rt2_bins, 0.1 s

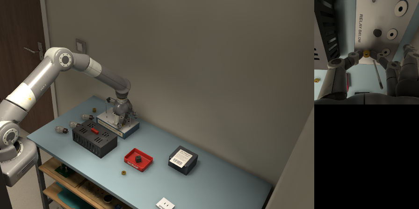R 687 -236 77, 7 -1 -100, 98 -17 7, 17, tips 0 -22 175, 30 107 170, 0 18 178, -30 99 175. Base. Camera -629 -861 1272, 77 25 -58, 37 -93 9

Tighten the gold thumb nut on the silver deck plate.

0 128 128 128 127 128 100 252 128 128 128 128 128 128 128 129 128 128 128 128 128 128 128
